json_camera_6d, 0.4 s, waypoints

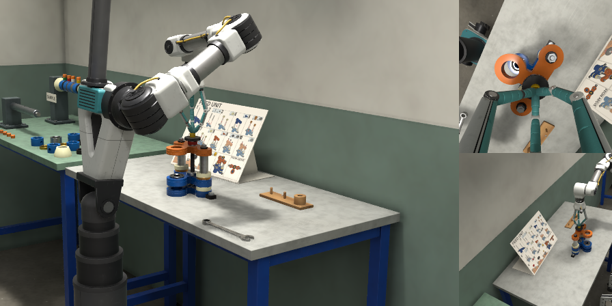R -128 -81 2429, -1 98 21, 80 -12 59, 0, tips 0 -4 199, 3 3 199, -5 3 199. Base. Camera 644, 1 -98 -21
{"arm": {"position": [-0.128, -0.081, 2.429], "rotation": [-0.605, -0.172, 0.777, 0.796, -0.120, 0.593], "gripper": 0.000, "thumb": [0.000, -0.004, 0.199], "index": [0.003, 0.003, 0.199], "middle": [-0.005, 0.003, 0.199]}, "base": [0.000, 0.000, 0.000]}

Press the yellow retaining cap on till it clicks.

{"arm": {"position": [-0.128, -0.087, 2.429], "rotation": [-0.606, -0.169, 0.777, 0.796, -0.118, 0.594], "gripper": 0.024, "thumb": [0.000, 0.015, 0.192], "index": [-0.019, -0.010, 0.189], "middle": [0.018, -0.010, 0.189]}, "base": [0.000, 0.000, 0.000]}
